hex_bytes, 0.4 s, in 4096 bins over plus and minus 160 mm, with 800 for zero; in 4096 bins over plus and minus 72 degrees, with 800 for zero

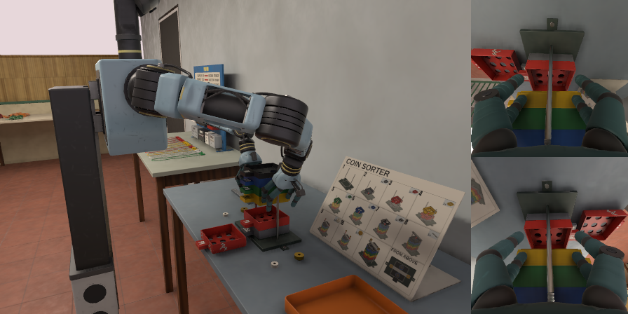R 132 415 1026, -19 91 38, -92 -3 -40, 75, tips 19 -46 131, 19 45 131, -19 45 131, -19 -46 131. L 63 418 1185, 16 88 -44, 91 3 40, 75, tips 19 46 131, 19 -46 131, -19 -45 130, -19 45 131. Base. Camera 567, -1 25 97, 100 2 0

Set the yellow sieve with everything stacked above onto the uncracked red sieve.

8767F88EB80080080053580080080080080080080080080080081280188780A8E880080080052D8008008008008008008007F680E800800800800800800
